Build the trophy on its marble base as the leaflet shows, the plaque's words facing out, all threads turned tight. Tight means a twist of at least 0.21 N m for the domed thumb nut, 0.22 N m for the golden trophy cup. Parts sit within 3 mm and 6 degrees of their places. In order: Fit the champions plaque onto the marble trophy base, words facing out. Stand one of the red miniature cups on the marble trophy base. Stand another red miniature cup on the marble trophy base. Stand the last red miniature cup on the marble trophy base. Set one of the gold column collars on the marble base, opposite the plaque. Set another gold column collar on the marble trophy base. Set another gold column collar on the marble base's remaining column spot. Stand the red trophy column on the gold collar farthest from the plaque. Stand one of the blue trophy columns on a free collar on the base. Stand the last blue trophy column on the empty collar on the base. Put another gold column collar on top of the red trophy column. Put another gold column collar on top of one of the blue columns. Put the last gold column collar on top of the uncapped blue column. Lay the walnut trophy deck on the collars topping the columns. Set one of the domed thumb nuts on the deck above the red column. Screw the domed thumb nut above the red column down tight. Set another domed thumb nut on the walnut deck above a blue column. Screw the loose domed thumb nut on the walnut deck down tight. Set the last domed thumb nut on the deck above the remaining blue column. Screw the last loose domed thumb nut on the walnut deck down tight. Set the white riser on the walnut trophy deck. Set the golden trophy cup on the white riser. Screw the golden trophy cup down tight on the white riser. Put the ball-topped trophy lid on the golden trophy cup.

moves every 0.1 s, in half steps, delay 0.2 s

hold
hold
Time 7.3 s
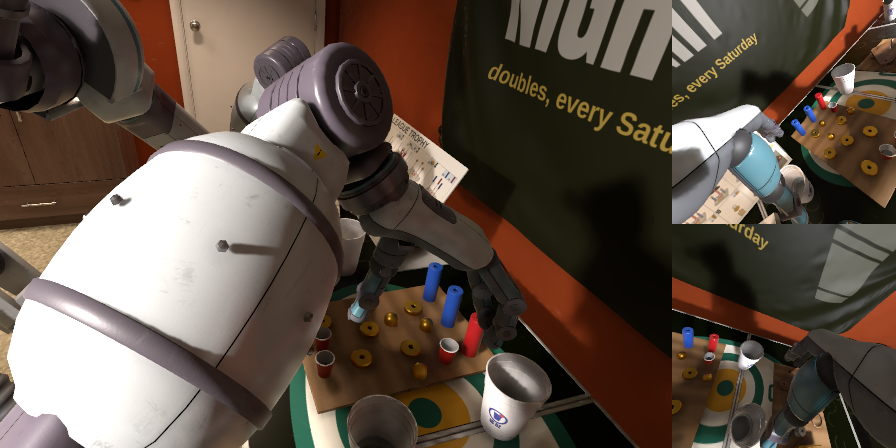C531 R525578338500600500600500490119t521486652i530630654m506630655e445565248 L502592445499600499400499510119t521514652i530370654m506370654e431620511

Ri501500500m501500500
Ri503500500m502500500
Rm503500500
Ri503501500
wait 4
R500496500 L500496500
R500484500e501508511 L500486500e500482506
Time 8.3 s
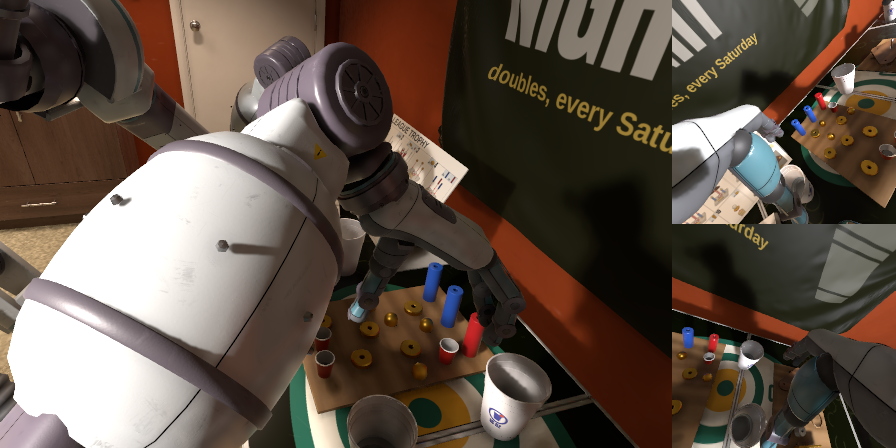C531 R525578338500600500600500490119t521486652i534630654m509630655e445565248 L502592445499600499400499510119t521514652i530370654m506370654e431620511

R500470500e501506517 L500472500e499464510
R500458500e499492518 L500458500501500498500e497452512
R500450500499500498500e499480516 L500450500e500446508
R500438500e501474517 L500438500e506440508
R500442500e499468516 L502442501e504440507
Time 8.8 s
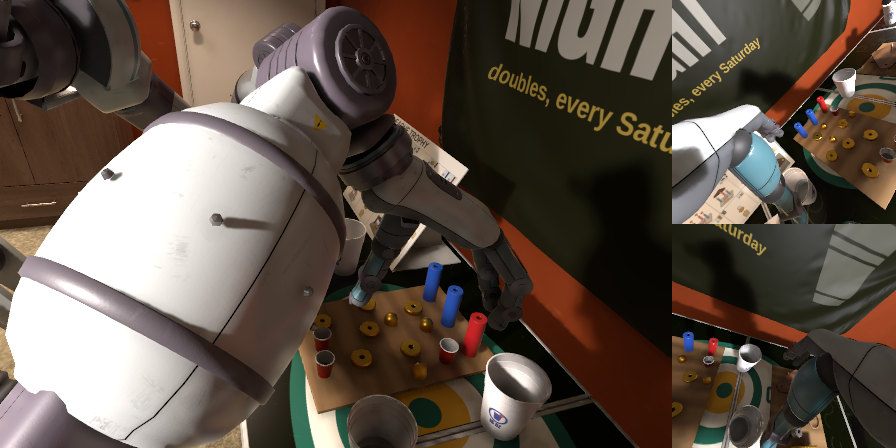C531 R525570338500600500600500490119t521486652i534630654m509630655e445565250 L503585445500600500400500510119t521514652i530370654m506370654e432614512

R500448500e497464512 L502448501e496444507
R500452500500500500500e495462511 L500452500498500499500e492446506
R500452500e491462510 L498454499e488448507
R498454499e489460509 L500454500501500498500e488448507
R500454500e489458509 L500454500e488446505
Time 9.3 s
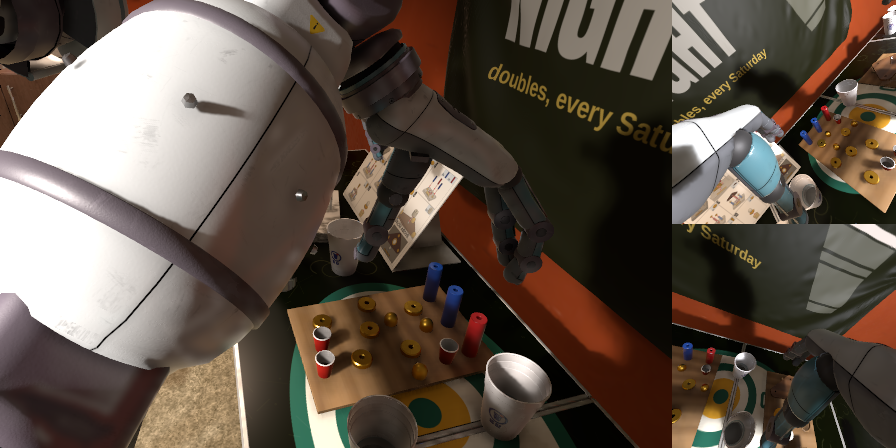C531 R525555338501600500600499490119t521486652i534630654m509630655e444556254 L503570445501600499400501510119t521514652i530370654m506370654e432598514

R500454500e487458509 L500454500e486446504
R500452500e486458511 L500452500e484444506
R499452502499500498500e484456512 L500454500e484442506
R500456500e480458511 L499456502e480444505
R498460499500500500500e479460515 L498458501e478446504
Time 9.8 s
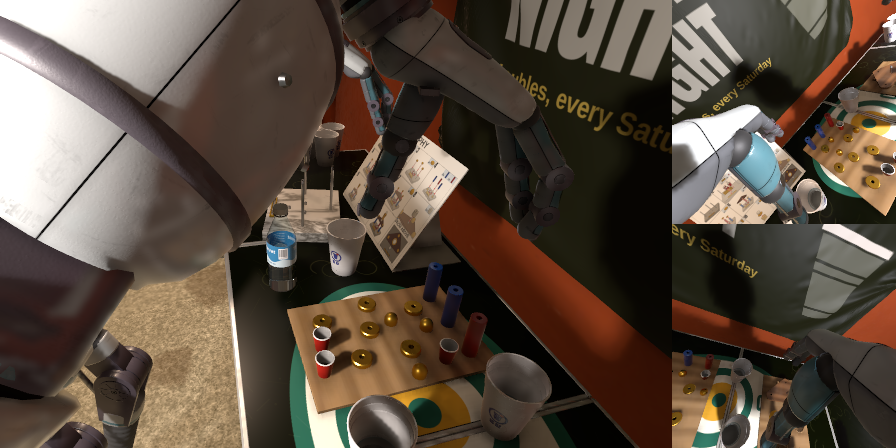C531 R525542338501600500600499490119t521486652i534630654m509630655e441545257 L503557445501600500401501510119t521514652i530370654m506370654e429584515

R498462499e479462517 L498460499e477446506
R500474500e476468518 L500472500e473450507
R500492500499500502500e472476519 L500488500499500502500e467458505
R502506501501500504500e480498519 L500502500499500504500e476476503
R502510501e492510512 L498508499
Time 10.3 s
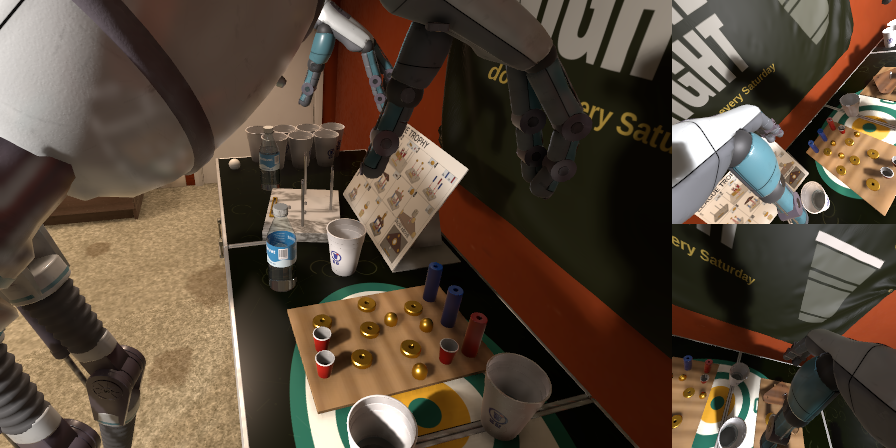C531 R525533338501600500600499490119t521486652i534630654m509630655e436535261 L503548445501600500400501510119t521514652i530370654m506370654e424569516

R500514500
hold
hold
hold
B500502502
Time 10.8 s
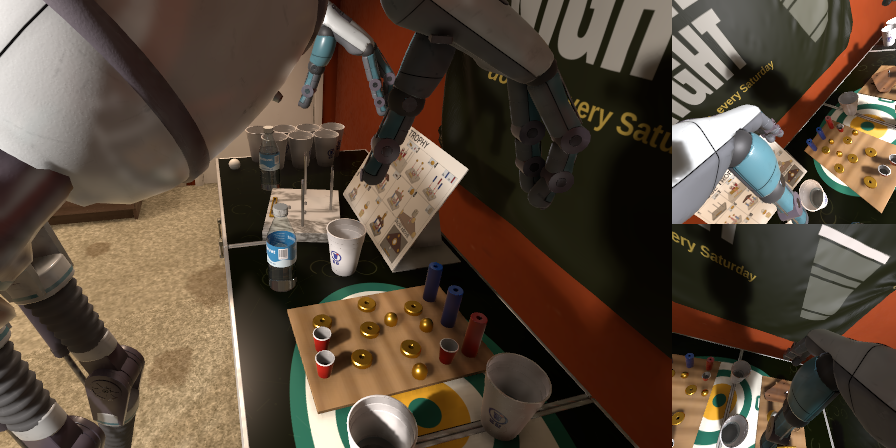C531 R525535338499600500600501490119t521486652i534630654m509630655e433535263 L503549445499600499400499510119t521514652i530370654m506370654e421567517

B500506509
B500513518
R502498507 B500520528
B500526535
B499530541
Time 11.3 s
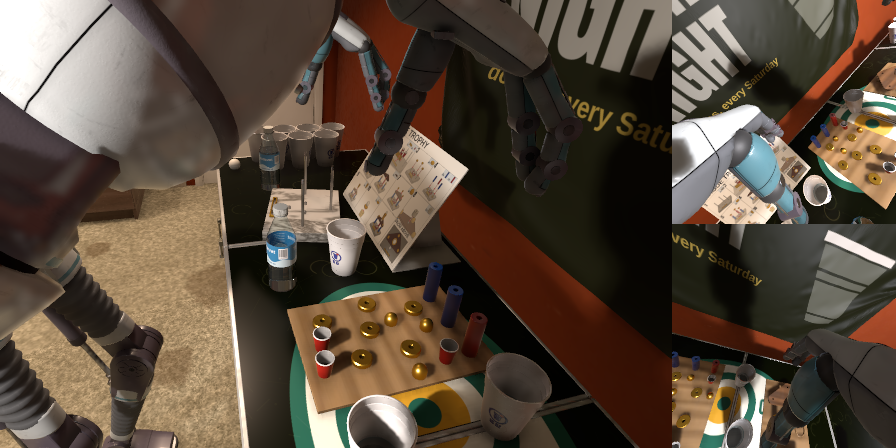C531 R527535346500600501600501494119t521486652i534630654m509630655e437535268 L501549452499600500400499506119t521514652i530370654m506370654e418566521

B499533546
B499535549
B499536550
B499535550
B499533547
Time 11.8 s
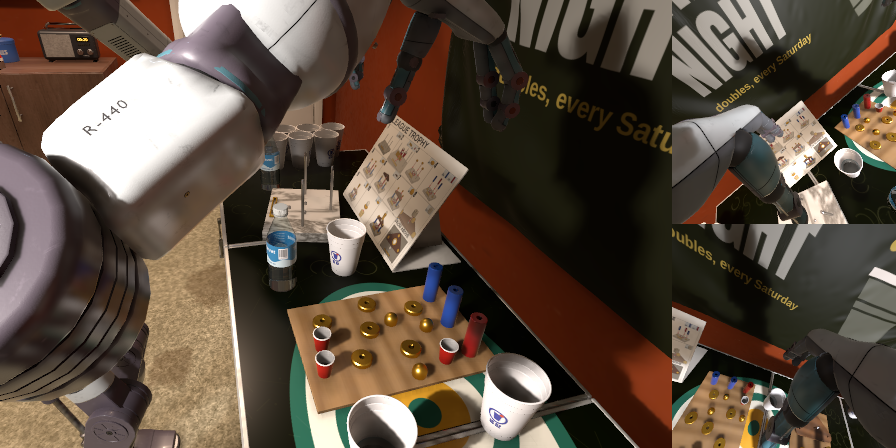C531 R533535391499600500600501510119t521486652i534630654m509630655e456535297 L490549491500600499400499490119t521514652i530370654m506370654e399566544

L500498500 B499530543
B499526537
B499521530
B500515521
B500509511
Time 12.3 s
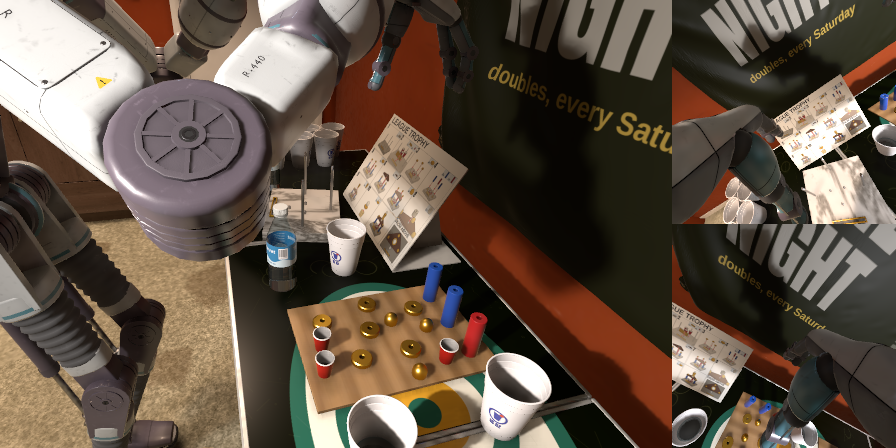C531 R532535435500600500597501525119t521486652i534630654m509630655e471535330 L474549527500600499403500475119t521514652i530370654m506370654e374566565

hold
hold
hold
hold
hold
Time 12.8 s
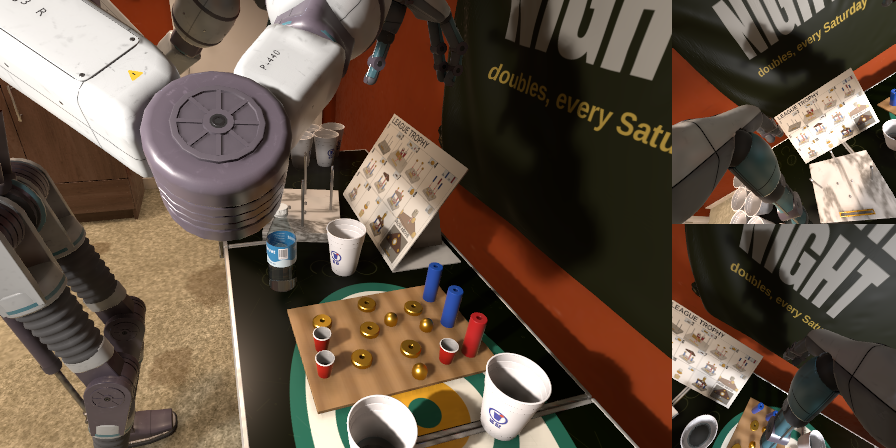C531 R531535442500600500596500528119t521486652i534630654m509630655e474535339 L470549533500600499404499472119t521514652i530370654m506370654e367566569

hold
hold
hold
hold
E494500
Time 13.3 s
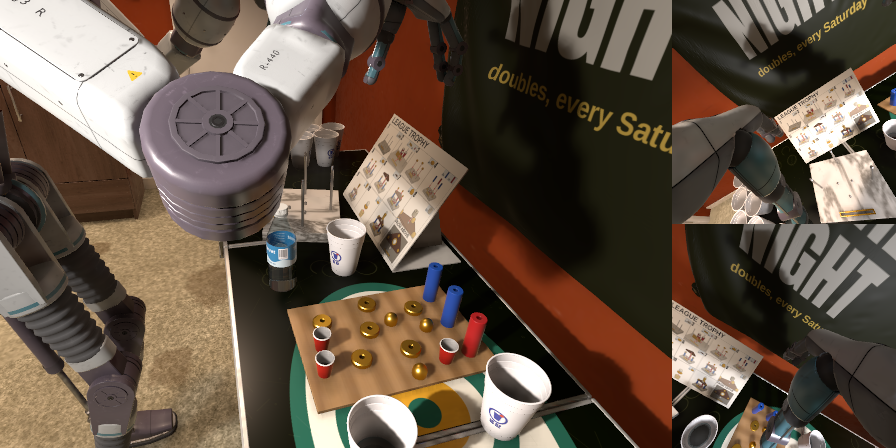C531 R531535443500600500596500528119t521486652i534630654m509630655e474535339 L470549533500600499404499472119t521514652i530370654m506370654e368566569

E472500
E440500
E406500
E381500
E372500
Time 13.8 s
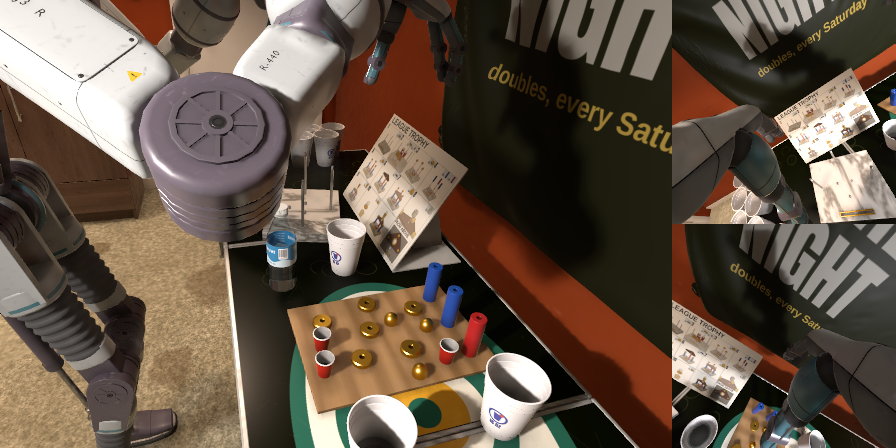C531 R531535442500600500596500528119t521486652i534630654m509630655e474535339 L470549533500600499404499472119t521514652i530370654m506370654e368566569

R500500500 L500500500 E380500
E404500
E440500
hold
hold
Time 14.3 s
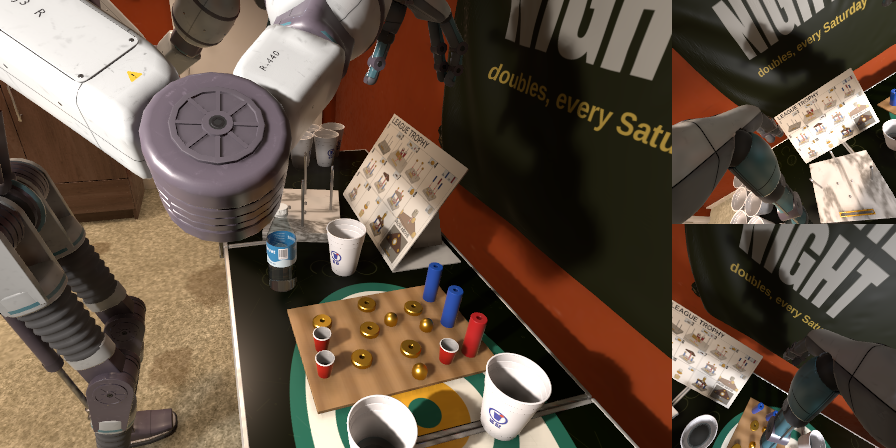C531 R531535442500600500596500528119t521486652i534630654m509630655e474535339 L470549533500600499404500472119t521514652i530370654m506370654e368566569

hold
hold
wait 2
R501506490 L491502507500498500500e486492512
R498512474t500501501i500498501m500498500 L478504517500496500500e465484523
R496526446t500505501i500495501m500495500 L451506537500490500500e431484528
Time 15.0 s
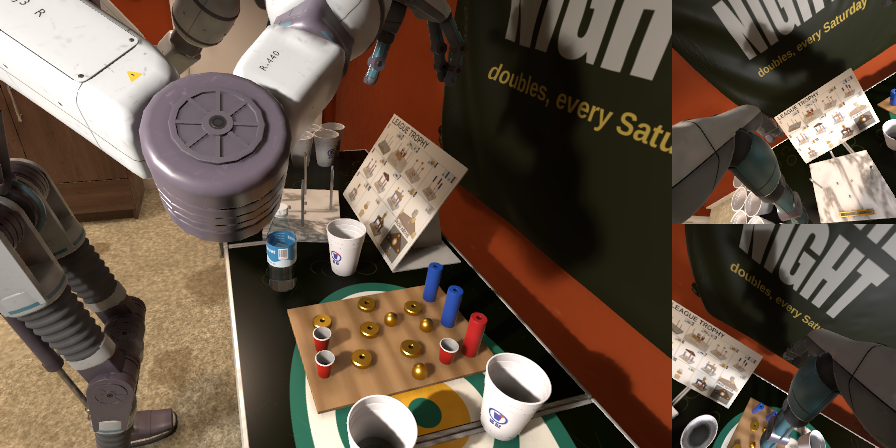C531 R531535442500600500596500528119t521486652i534630654m509630655e474535339 L470549533500600499404500472119t521514652i530370654m506370654e368566569

R497538420t500508501i500491501m500492500 L427508555500486500500e401490526
R496550400t500510501i500491500m500490500 L411514567500484500500e378492519
R495554392t500510500i500493499m500489500 L405516572502482500500e370496508
R496554387t500511500i500493499m500489500 L402514577502480500500e377512485
R498560385500502500500t500511500i500492500m500489500 L400516579502480500500e379518471
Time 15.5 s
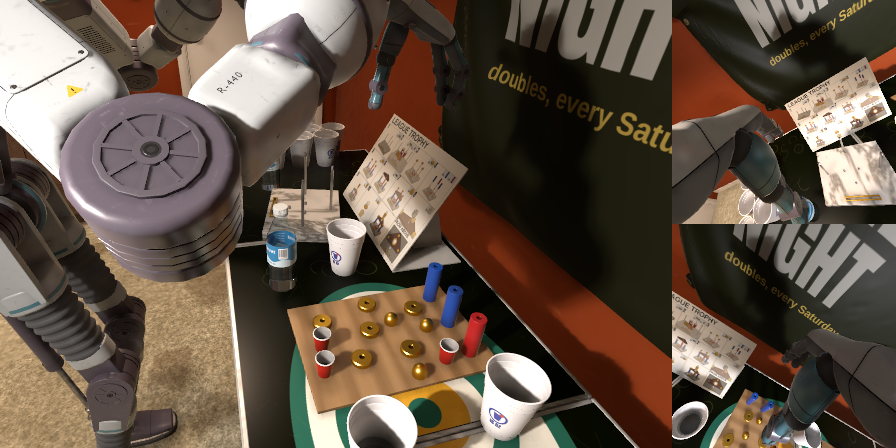C531 R531543427500600500596500528106t522494653i534620656m509622654e464536323 L456551544500600499407500463119t521514652i530370654m506370654e347563575

R498560385t500511500i500490500m500489500 L398518581502480502500e378516463
R497558381t500511500i500489500m500489500 L397516583502480502500e382512454
R497558379t500511500i500489500m500488500 L395518584502478502500
R495564380t500510500i500489500m500488500 L393520584502478502500
R497562379t500510500i500489500m500488500 L393518584502478502500
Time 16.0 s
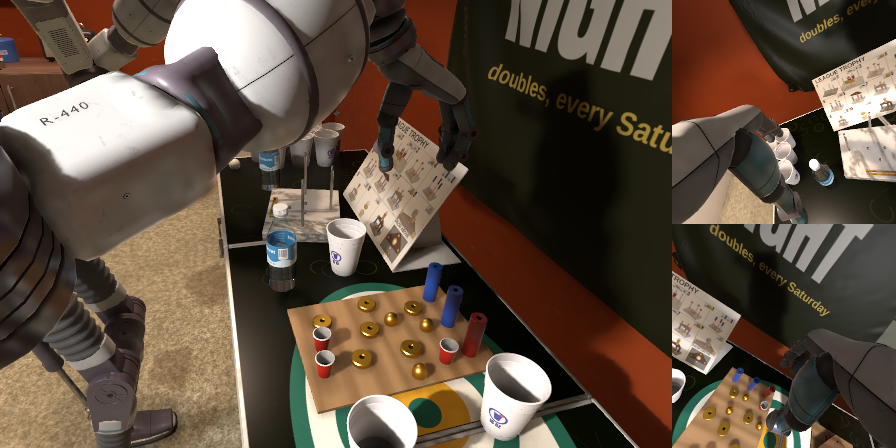C531 R530558397500600500596500528074t522511653i534607655m509605654e442530296 L430555565502600499415501447119t521514652i530370654m506370654e315567567

R499560379500502498500t500509500i500489500m500489500 L395518586502478502500
R497562379t500509500i500489500m500489500 L400518581502480502500
R497562379t500509500i500489500m500493500 L409516573502482502500
R497562379t500509500i500494500m500495500 L433514554502486502500
R497560381t500504500i500494500m500496500 L460510534503492504500
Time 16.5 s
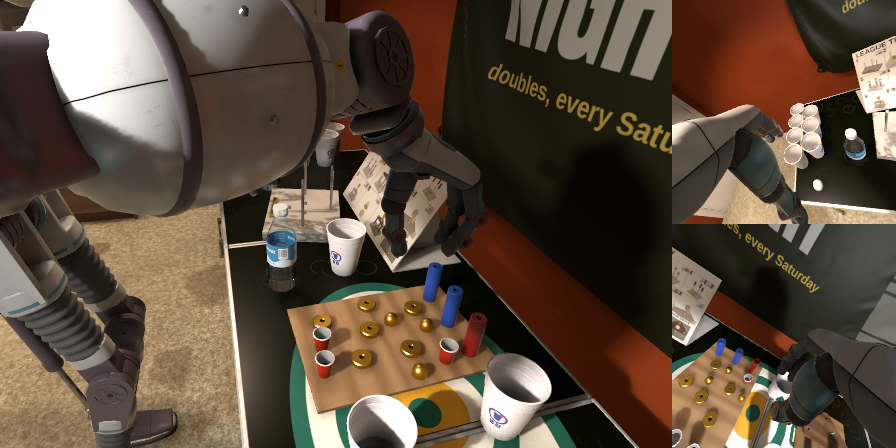C531 R529574365501600500596499527042t522525653i534589655m509587655e422510276 L402559586502600500426502432119t521514652i530370654m506370654e291572548

R497562381t500503500 L482506517503496504500
R499562379i500498500m500499500 L495502507
R497560379500502500500t500509498i499495499m500496499
R497560379t500502500i500499500m500499500
R497562379i500501500m500501500
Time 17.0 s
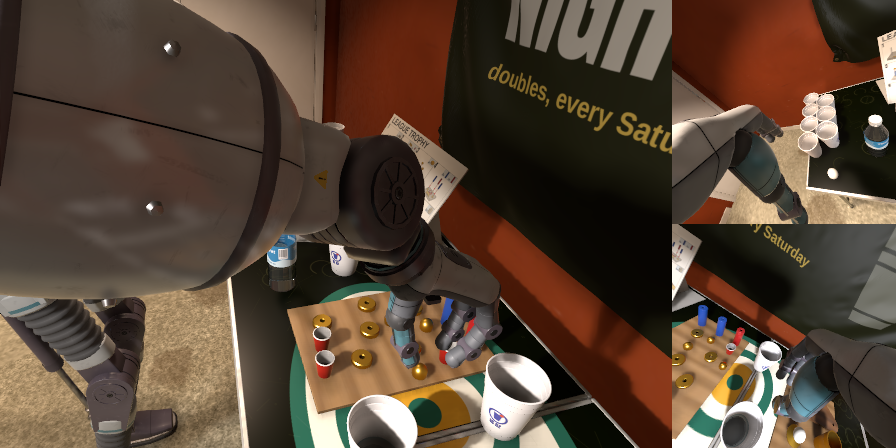C531 R529590333501600500596499527027t522533653i534581655m509581655e415487270 L392561595501600502431502428119t521514652i530370654m506370654e286572542

R497562379t500498501i500502500m500501500
R496556387i500501500
R498552397500502498500
R499548405
R497548408
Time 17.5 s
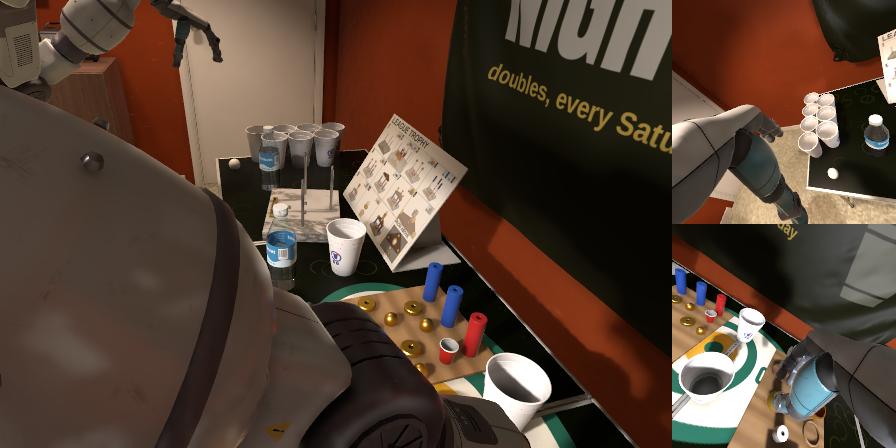C531 R528606302501600501596499526024t522535653i533580655m509580654e415484270 L392561594501600502431502428119t521514652i530370654m506370654e286572542

R497546408
R497552409
R496560418
R497560438e501562508
R499548464
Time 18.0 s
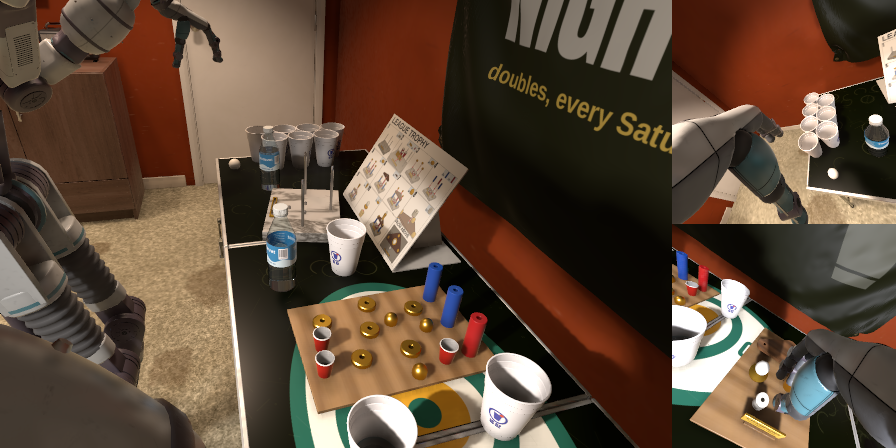C531 R528618278502600501597498526024t522536653i533580655m509580654e414494270 L392561595501600502431502428119t521514652i530370654m506370654e286572542

R500530486
hold
hold
hold
hold
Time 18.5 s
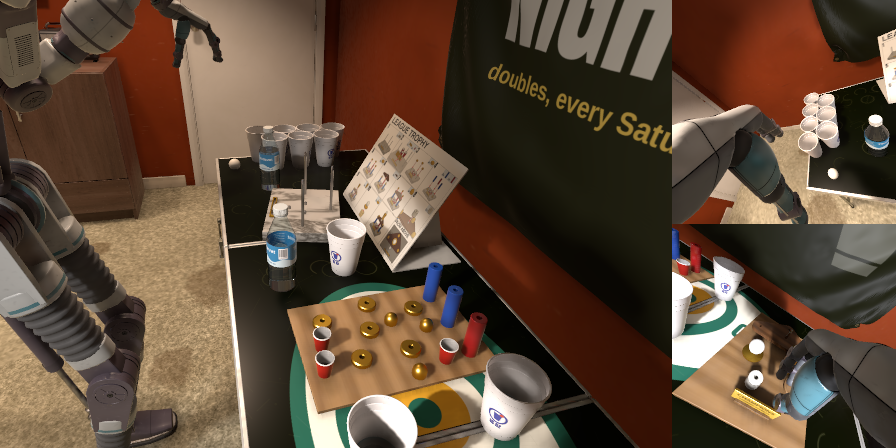C531 R527629269502600501597498526024t522536653i533580655m509580654e414506272 L392561594501600502431502427119t521514652i530370654m506370654e286572542

R489514495500502500500
R477528491
R473550492
R479560495500502500500
R486558498
